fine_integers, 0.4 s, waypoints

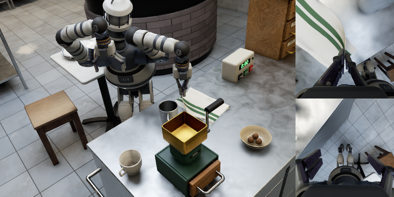R 343 10 188, 0 0 -100, 0 -100 0, 120. L 367 348 67, -4 -5 -100, 13 -99 4, 2. Camera 1461 402 861, -79 -16 -60, -11 99 -12
34320,1032,18850,-31410,25,17,11997,36653,34751,6701,30920,1996,-616,179

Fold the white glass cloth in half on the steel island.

34323,1020,18831,-31404,28,17,12000,36927,32304,3903,30805,1445,-821,506
